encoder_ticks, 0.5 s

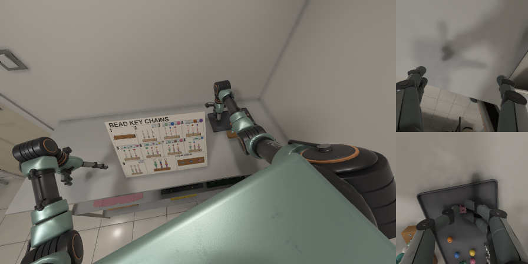R joints 35 19 62 16 -98 13, 583 -397 833, 0 0 -100, 93 -37 0, 6, tips 0 -12 146, 12 12 147, -12 11 147. L joints 23 17 90 17 -113 90, 522 340 876, 0 0 -100, 0 -100 0, 126, tips 0 75 145, 12 -74 147, -12 -74 147. Torso joints 734. Base. Camera 120 -32 1486, 52 -26 -81, -44 -90 0
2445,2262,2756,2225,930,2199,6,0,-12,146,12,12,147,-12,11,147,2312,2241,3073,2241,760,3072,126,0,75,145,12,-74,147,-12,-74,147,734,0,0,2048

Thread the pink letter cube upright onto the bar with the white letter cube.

2437,2273,2794,2237,901,2205,0,0,-8,145,12,10,146,-12,9,146,2311,2241,3074,2241,760,3072,126,0,75,145,12,-74,147,-12,-74,147,734,0,0,2048
